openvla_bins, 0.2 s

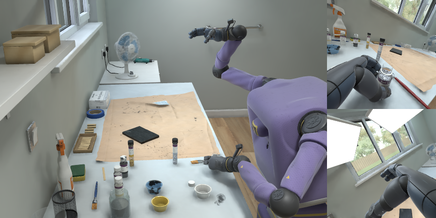R 167 -338 1651, -77 48 -41, -62 -43 66, 83, tips 17 -11 104, 26 92 107, 7 92 107. L 231 240 1566, 8 25 97, 99 8 -10, 27, tips 17 -17 105, 26 -60 106, 7 -60 106. Camera 828, -1 -94 -35

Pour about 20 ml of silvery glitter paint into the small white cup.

128 128 128 128 128 128 255 128 128 128 128 128 128 128 128 128 128 125 127 128 128 128 38 128 128 128 128 128 128 128 128 128
